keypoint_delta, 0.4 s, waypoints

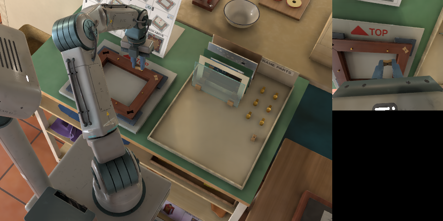R -54 1225 948, 3 99 -15, 94 -8 -33, 22. Base. Camera 1319, 3 85 52, 100 -4 0

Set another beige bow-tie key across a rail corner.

R379503583529498483514498520 B500500500
